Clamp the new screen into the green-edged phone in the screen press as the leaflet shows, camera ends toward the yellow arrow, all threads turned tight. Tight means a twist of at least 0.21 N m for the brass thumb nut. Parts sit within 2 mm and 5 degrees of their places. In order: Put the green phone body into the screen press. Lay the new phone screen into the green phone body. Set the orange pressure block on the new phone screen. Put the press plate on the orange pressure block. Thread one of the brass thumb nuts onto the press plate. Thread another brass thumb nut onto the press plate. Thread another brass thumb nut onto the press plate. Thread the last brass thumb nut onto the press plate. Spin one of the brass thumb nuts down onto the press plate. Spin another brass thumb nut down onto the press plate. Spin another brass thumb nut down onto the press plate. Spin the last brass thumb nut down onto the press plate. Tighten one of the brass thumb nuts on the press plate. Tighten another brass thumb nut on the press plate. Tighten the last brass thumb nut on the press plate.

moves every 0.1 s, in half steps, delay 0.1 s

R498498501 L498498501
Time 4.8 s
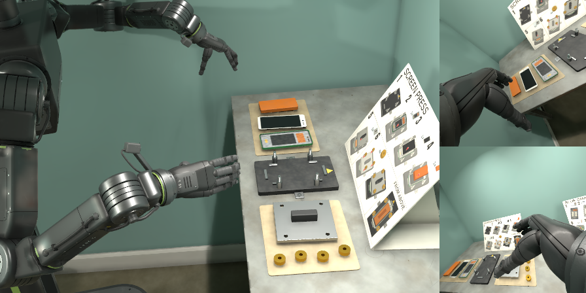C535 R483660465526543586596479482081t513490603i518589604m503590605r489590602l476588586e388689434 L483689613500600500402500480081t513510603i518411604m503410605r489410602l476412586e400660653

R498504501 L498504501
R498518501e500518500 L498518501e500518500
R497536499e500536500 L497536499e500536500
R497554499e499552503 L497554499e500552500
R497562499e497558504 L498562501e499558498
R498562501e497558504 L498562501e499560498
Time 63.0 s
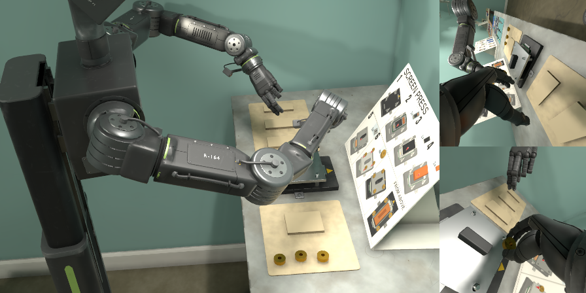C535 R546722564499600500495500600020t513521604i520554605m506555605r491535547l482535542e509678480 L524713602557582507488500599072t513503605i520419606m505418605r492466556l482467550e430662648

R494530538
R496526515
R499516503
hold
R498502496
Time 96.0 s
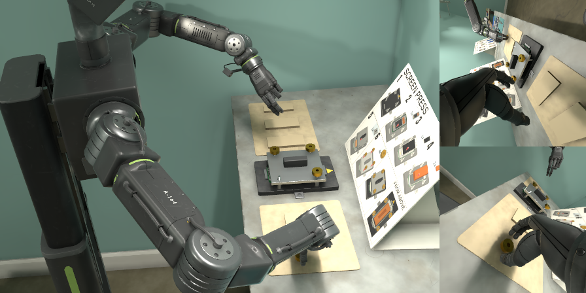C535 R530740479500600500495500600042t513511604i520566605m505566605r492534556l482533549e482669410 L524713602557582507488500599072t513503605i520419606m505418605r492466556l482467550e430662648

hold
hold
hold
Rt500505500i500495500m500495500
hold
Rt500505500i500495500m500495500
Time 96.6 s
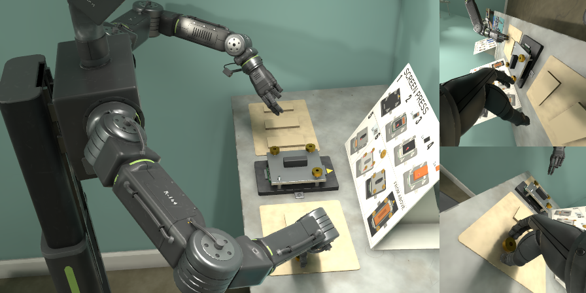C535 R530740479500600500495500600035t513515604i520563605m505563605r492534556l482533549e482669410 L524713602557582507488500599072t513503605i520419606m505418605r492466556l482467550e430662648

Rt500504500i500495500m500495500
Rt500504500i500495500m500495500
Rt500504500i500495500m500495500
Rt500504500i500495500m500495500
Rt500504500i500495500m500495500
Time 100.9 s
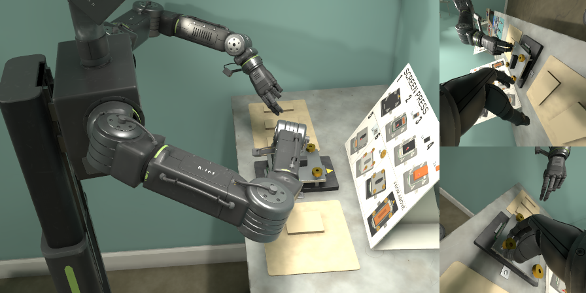C535 R522727541500600500495500600020t513521604i520554605m505554606r491535547l482535543e507674446 L524713602557582507488500599072t513503605i520419606m505418605r492466556l482467550e430662648

hold
R496502497500500496500
R496504497498500492500
R496506497498508490500
R497508499498516492500
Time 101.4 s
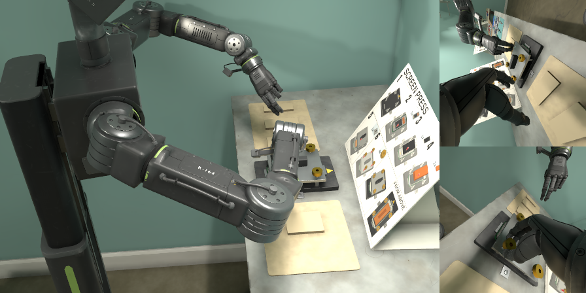C535 R521728541503600499496501600020t512521604i521553605m505555605r491536547l482535543e507674446 L524713602557582507488500599072t513503605i520419606m505418605r492466556l482467550e430662648

R497510499500522496500e499500498
R497510499501524497500e497504499
R499506498500520500500
R499504498500520500500
R499502498502540499500t501512497
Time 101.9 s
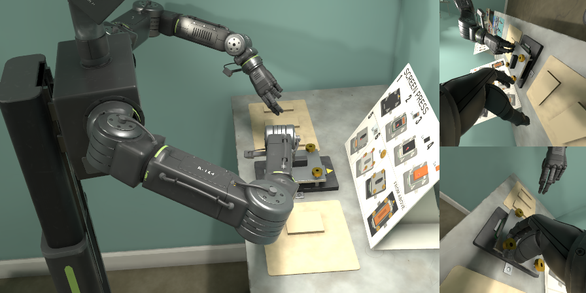C535 R521729541504600498510501599020t512521604i521553605m505555605r491536547l482535543e506675446 L524713602557582507488500599072t513503605i520419606m505418605r492466556l482467550e430662648

R498502496502566499500
R498502496504586498500
R499500498505590497500
R499500498505568497500t503512497m500492497
R499500498505540496500
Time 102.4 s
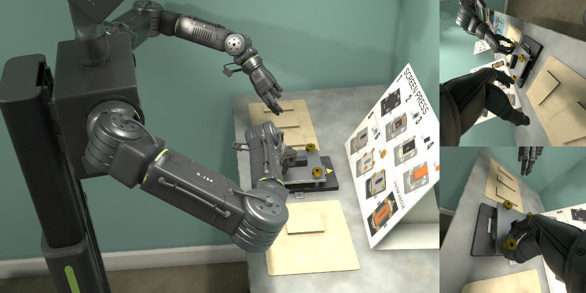C535 R521729541504600498556499583020t512522604i521553605m505555605r491536547l482535543e503683447 L524713602557582507488500599072t513503605i520419606m505418605r492466556l482467550e430662648

hold
hold
R496500497500502500500
hold
hold
R498500496500506500500t501506499i499498500m500496499 L501500493498498501500
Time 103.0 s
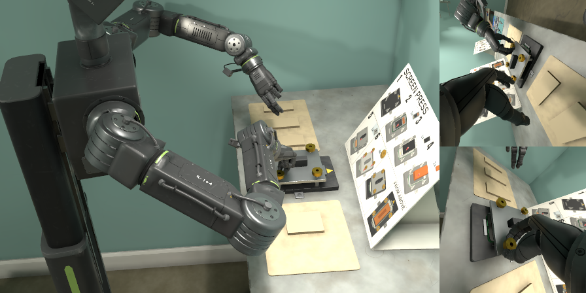C535 R522729541505600498563498578020t512522604i521553605m505555605r491536547l482535543e503684447 L524713602557582507488500599072t513503605i520419606m505418605r492466556l482467550e430662648

R498500496500512500500t500499500i500499500m500499500 L505500487495494503500
R497500499500514500500i500501500m500501500 L510502478486488504500
R497500499500514500500t500498500i500501500m500501500 L513504472481482507500
R499500498500512500500t500498500i500502500m500502500 L519508465477476508500
R498498496502512499500t500497500i500503500m500503500 L523508459474472510500
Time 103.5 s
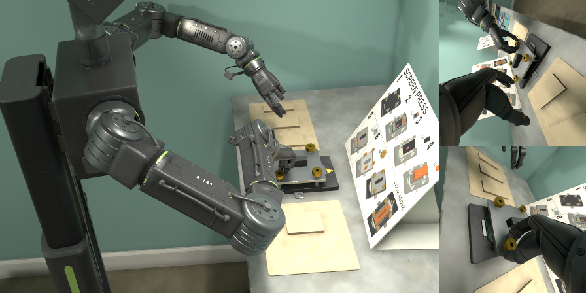C535 R521730541505600498569498573024t512520604i521555606m505558606r491536547l482535543e503685449 L526714598553585504479509597072t513503605i520419606m505418605r492466556l482467550e433663647

R498486496t500492500i500510499m500508499r500500501l500499503 L523508454470470512500
R497472495503506496500i499511499m500508499r500497503 L524508451468468513500e534512488
R494464492507504492500i499508500r500498505l500498505 L524510451468468513500e534510488
R488464488514506487500r500499503 L526510452468466513500
R483472483522508481500r500500502l500500502 L525510453468466513500
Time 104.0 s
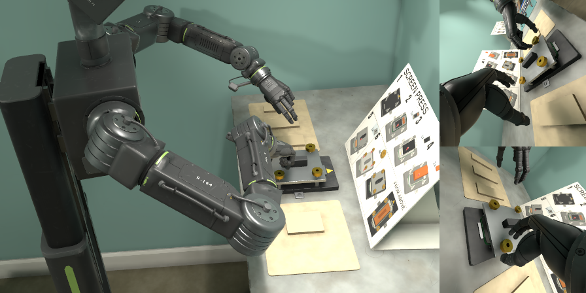C535 R521725540508600501572493569042t512512604i520567605m505566605r492534552l482533547e502685447 L531717589545589496457526586072t513503605i520419606m505418605r492466556l482467550e439666645

R480480481528508476500r500500502l501500501 L525510453468466513500
R479486479529510473500l501500501e465524454 L524510451468468513500
R479490479529510473500r500500502l500500501 L524510451468468513500
R481492482526508475500r500500502l500500501 L525510453468468513500
R484494485521506479500l500500501 L524510456470470512500
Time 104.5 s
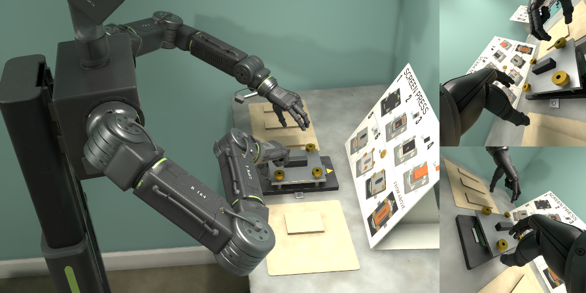C535 R518722537526595519573468560042t512512604i520567606m505566605r492534554l482533549e496690438 L536719579539591486436538567072t513503605i520419606m505418605r492466556l482467550e445671641

R488496488517504483500 L520508462474472510500
R490498493513504490500 L516506468477476508500
R494498496 L511504477483482506500
L508504485488488503500
hold
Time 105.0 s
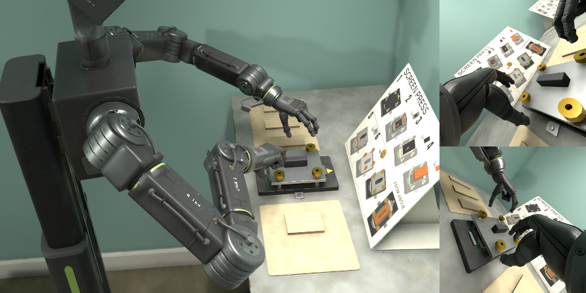C535 R517721536533591526572458556042t512512604i520567606m505566605r492534555l482533550e492693436 L540721573536591478425542550072t513503605i520419606m505418605r492466556l482467550e446680637

L500500496
hold
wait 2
Li500499500
Lt514493501i501493498m500497500r500500501
Lt538470496i501484494m500488499r500500514l500501505
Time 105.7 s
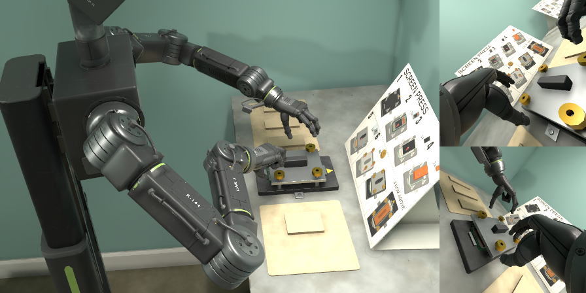C535 R517721536533591526572458555042t512512604i520567606m505566605r492534555l482533550e492693435 L540721573536590477424543549072t513503605i520418606m505418605r492466556l482467550e446681637

Lt548447481i502469483m499473494r497478540l497493525
Lt531432466i502470480m498460483r494434538l489464537
Lt499437462m498472487r494418513l484438521
Lm499485490r497436486l487439496
Lt486483490i500497497m500494494r500479489l495468488
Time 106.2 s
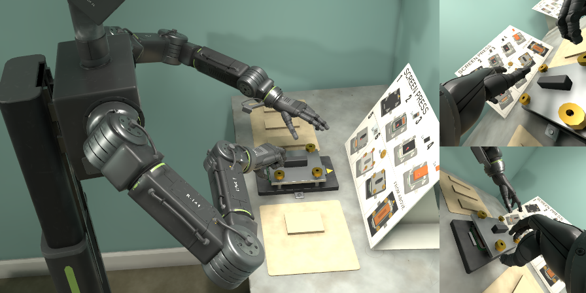C535 R517721536533591526572458555042t512512604i520567606m505566605r492534555l482533550e492693435 L540721573536590477424543549032t560425570i522382585m504377592r485396596l468421587e446681637

Lt492497500i497508507m500502502r500496497l499488490
Lt496509507i492532521m499532516r501517510l500502502
Lt491521510i493560523m500574506r503559508l505532512
Lt483532506i497568511m501579474r505578479l513562497
Lt473538496i499546501m502552458r505558458l513558474
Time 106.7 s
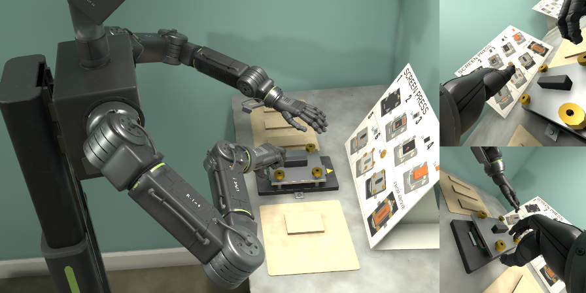C535 R517721536533591526572458555042t512512604i520567606m505566605r492534555l482533550e492693435 L540721573536590477424543549000t543429574i515425607m503431603r488426600l470421587e446681637

Lt480527496i499520497r502523462l504533466
Lt488515496m501503488r501503483l504507477
Lt495505498i500502500r500500495l503500491
Rt501501500 Lt497503498i501503499r500500498l501500496
Rt513507501i501508500m500504501r500500501 Lm500500499
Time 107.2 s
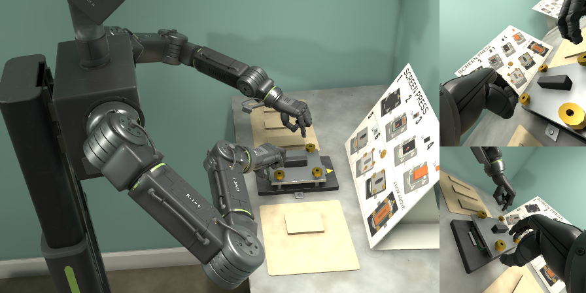C535 R517721536533591526572458555042t512512604i520567606m505566605r492534555l482533550e492693435 L540721573536590477424543549000t519461569i514457606m505464563r491466557l480467552e446681637

Rt535523495i501525495m500517502r500500514l500499505 Lt499501499i500501500
Rt544541482i502541486m500536498r497522541l497507526
Rt531554467i501540480m499550485r494566539l489536537 Li499499500
Rt498557462i501528481m498539484r494582513l483565518 Li500499500
Rt487538473m499521487l487558499
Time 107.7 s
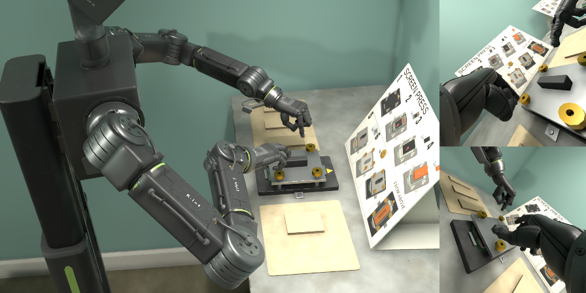C535 R517721536533591526572458555039t562560582i522611590m505612599r487575602l474552585e492693436 L540721573536590477424543549000t518463568i515461604m505464562r491467556l481468550e446681637

Rt490515489i500504496m499509492l495528491 Li500499501
Rt497500501i497492508m500499500r500508493l499507494
Rt498488509i492467522m499469515r501486508l500497502
Rt491476511i492439523m500427505r503441510l506468509 Li500499500
Rt481466507i496434512m501421475r506420482l513441493
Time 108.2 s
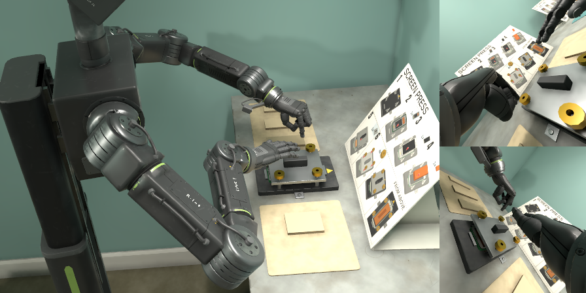C535 R517721536533591526572458555010t547579570i516599599m503605602r486607593l466594580e492693435 L540721573536590477424543549000t518463568i515461604m505464562r491467556l481468550e446681637

Rt474464497i500456501m502448460r505439461l513446473
Rt479473494i501481497r503476461l516473466
Rt488486495i500496499m501497490l506495478
Rt494494498i500498500m500499495r500500493l500500492
R497500499l500500496 L497500499
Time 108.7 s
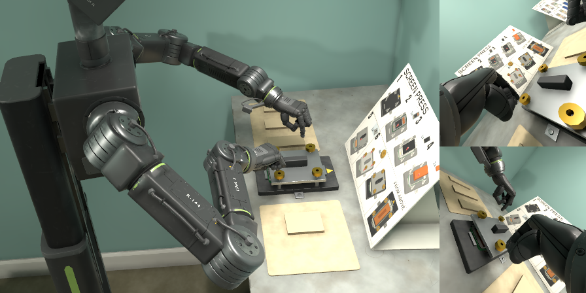C535 R517721536533591526572458555000t520538569i514543605m505537566r491534557l481533552e492693435 L540721573536590477424543549000t518463568i515460604m505464562r491467556l481468550e446681637

R497510499t498499499i500498499 L497510499
R497522499 L497522499
R499534498499500498500t499500499i500499500 L497534499
R499542498i500498500 L499540498500498500500
R499538498i500499500 L499536498
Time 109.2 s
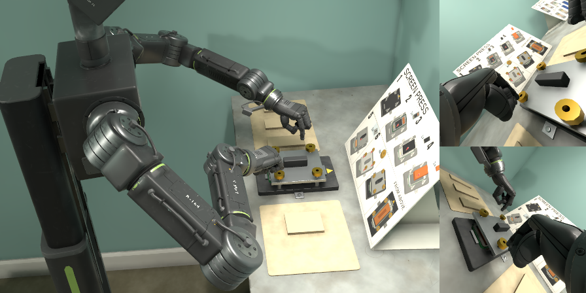C535 R517725536534591526572458556000t517537568i514540605m505536563r491534556l481532550e490695435 L540725573536590477424543549000t518463568i515460604m505464562r491467556l481468550e446683636

R496530502 L500530500
R496516520i500501500e504510522 L519518507
R497508541e513512542 L539508513
R518502549 L554502497
R539500541 L553500477i499497501
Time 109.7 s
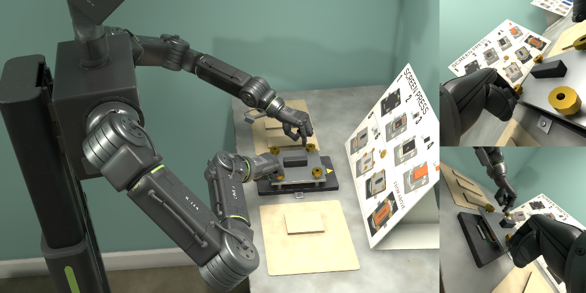C535 R517730540534591526571458556000t517537567i515538604m505536563r491534556l481532550e490698440 L544730574536591477423542548000t518463568i515462603m505464562r491467556l481468550e450683634

R551498509i500501500 L528498452501500502500i499495502
R550498475i499503501 L496498440
R524498442i499503501 L459498451i499495502
R494498426i499503501 L435498475i500499501
R456498443i500499500e478492453 L437496512
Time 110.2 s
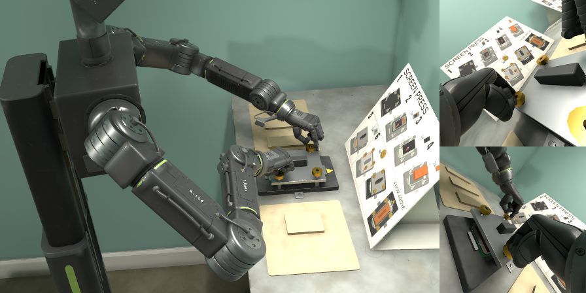C535 R525730540534591525572458556000t517537567i514544606m505536563r491534556l481532550e491695437 L546730567535591477423542548000t518463568i513451607m505464562r491467556l481468550e451687630

R437498479e485506483 L456496543i501506499
R450498525i500498499 L498500556i500506498
R477502555 L537502551i500507498
R514502562 L563504521i500505498e551470487
R542502547 L560500483i501504499e555490472
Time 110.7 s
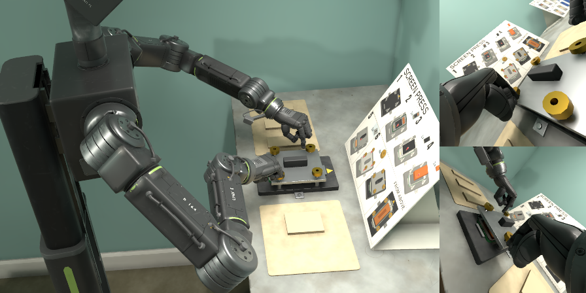C535 R517730539534590526571457556000t517537567i514540604m505536563r491534556l481532550e490698440 L543730574535591478423542548000t518463568i515462604m505464562r491467556l481468550e451683633

R551498509i499503501 L530498451i500503499
R546496472i499504502 L492496440
R521496442i499505502 L455496450i500498501
R489496428i500502501 L432496472i500502499
R456496448i501497499 L433496513i501507498
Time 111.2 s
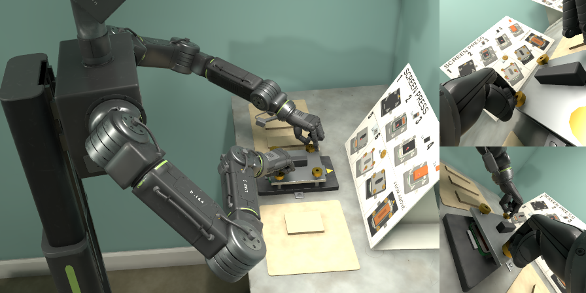C535 R525730539534591525572458556000t518537567i514545606m505536563r491534556l481532550e491695437 L547731567535591477423542548000t518463568i514454606m505464562r491467556l481468550e452687630

R439498482e483506483 L456498547i501506498
R453500526i500497499e499516521 L498500558i501504498
R477504555e512522550 L539502546i500501500
R514504558i500499500e522514556 L559502512i500499500
R540500543 L558500477
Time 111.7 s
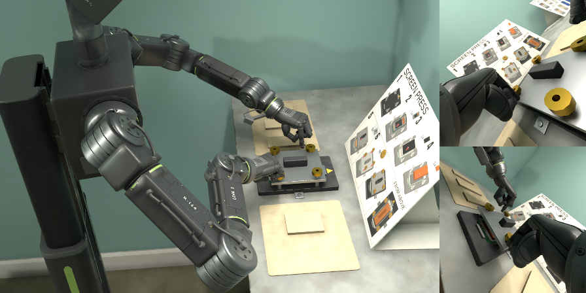C535 R517730540534591526571458556000t518537567i515539604m505536563r491534556l481532550e490698440 L543731574535591477423542548000t518463568i515462604m505464562r491467556l481468550e451682633

R550496508 L526498452i500498501
R547496474 L494498439i499493503
R522498443i499505502 L457498450i499493503
R492498426i499502501 L433496474
R457496445 L435496513i500503499
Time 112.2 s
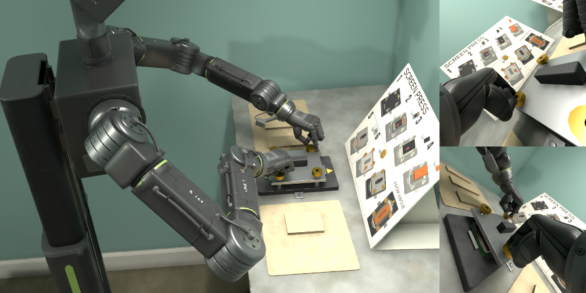C535 R525730539534591525572458556000t517537567i514545606m505536563r491534556l481532550e491695437 L546731567535591477423542548000t518463568i514453607m505464562r491467556l481468550e452687630

R438498480i500497499 L455498545i500505499
R452498525i500498499e499518521 L498500556i500505499
R477502555e514520549 L539502550i500506498
R515502561 L560502516
R539502546 L559500479
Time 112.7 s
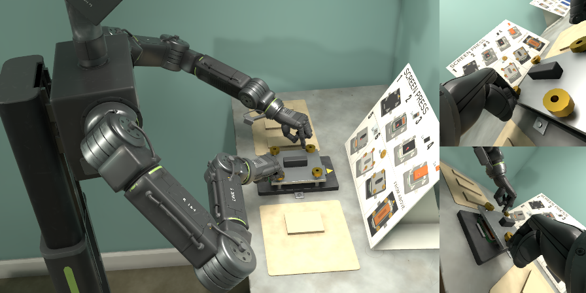C535 R517730540534590526571457556000t517537567i515538604m505536563r491534556l481532550e490698440 L543731574535591477423542548000t518463567i515461604m505464562r491467556l481468550e451682633

R550498508i500501501 L526498452
R546496472i500503501 L492496440i500498501
R522498443 L457498454i500498501
R493498428i499501500 L435498475i500499500
R457496445e478490453 L439496515
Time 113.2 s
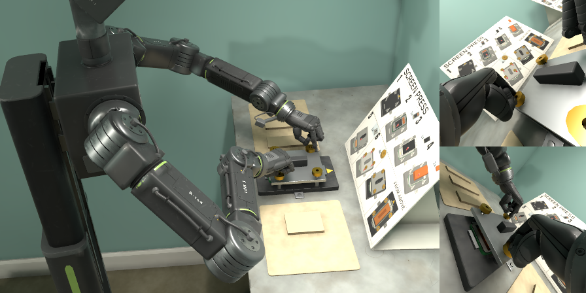C535 R525731540534591525572458556000t517537567i514545606m505536563r491534556l481532550e490696437 L546731567535591477423542548000t518463568i514455606m505464562r491467556l481468550e452687630

R440498480i500494498 L457496544
R451498523 L479500550i500504499
R477502555 L495502536
R513502560 Li500499500
R538500544 L499500503500500500500
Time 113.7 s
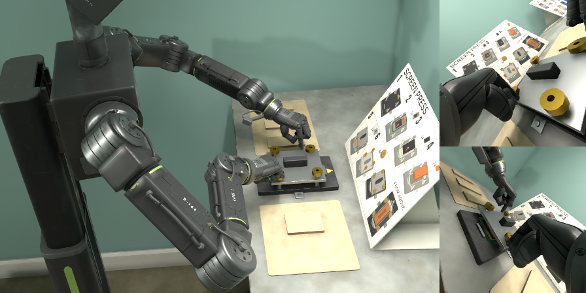C535 R517731540534591525571458556000t518537567i515539604m505536563r491534556l481532550e489699440 L540731573535591478423542548000t518463568i515461604m505464562r491467556l481468550e447684634

R548498508i499503502
R547498474e512474479
R527498445i499508503 Li500499500
R505500425
R467500443i500497499 Li500499500
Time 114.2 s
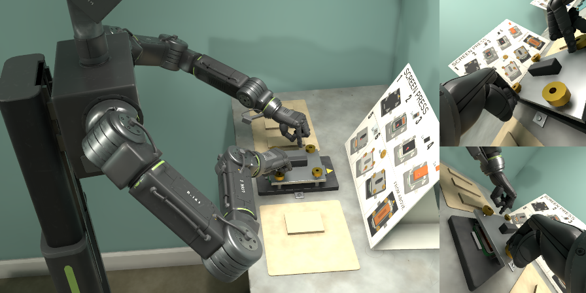C535 R524730541534591525571458556000t518537567i514547606m505536563r491534556l481532550e491695438 L540731574535591477423542548000t518463568i515462604m505464562r491467556l481468550e447684635

R442500474i501493498 Li500499500
R447498500
Li500499500
Ri500501500
R498500501 L501500497
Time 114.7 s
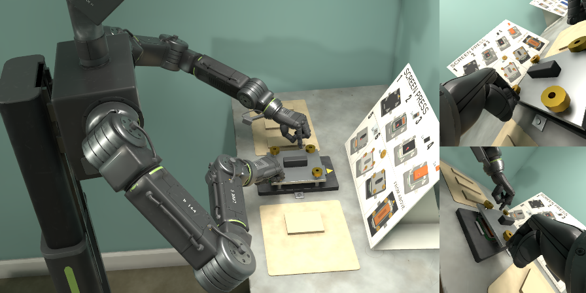C535 R517730536534590526571457556000t517537567i515539604m505536563r491534556l481532550e488697435 L540731573535591478423542548000t518463568i515463604m505464562r491467556l481468550e446684635

Li500499500
hold
hold
hold
hold
